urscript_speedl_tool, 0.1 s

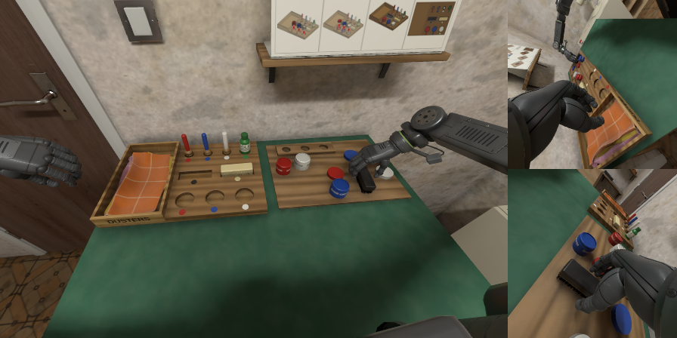R 342 460 418, 0 100 0, -100 0 5, 54, tips 13 6 105, 17 73 106, 3 72 105, -11 73 102, -23 74 92. L -374 296 253, -4 96 28, -99 -1 -11, 19, tips 16 -28 105, 18 -60 105, 3 -60 105, -10 -61 102, -23 -62 92. Base. Head -12 46. Camera 1298, 0 72 69, 100 0 0

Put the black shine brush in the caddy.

speedl(in_tool([0.000, 0.000, 0.000, 0.00, 0.00, 0.00]), a=5) # right
rq_move(92) # right
set_thumb([0.000, 0.015, 0.000]) # right
set_index([0.000, -0.015, 0.000]) # right
set_middle([0.000, -0.026, 0.000]) # right
set_ring([0.000, -0.026, 0.000]) # right
set_little([-0.005, -0.028, 0.005]) # right
speedl(in_tool([0.000, 0.000, 0.000, 0.00, 0.00, 0.00]), a=5) # left
rq_move(197) # left
set_thumb([0.000, 0.000, 0.000]) # left
set_index([0.000, 0.000, 0.000]) # left
set_middle([0.000, 0.000, 0.000]) # left
set_ring([0.000, 0.000, 0.000]) # left
set_little([0.000, 0.000, 0.000]) # left
set_base([0.000, 0.000, 0.00])
set_head([0.00, 0.00])
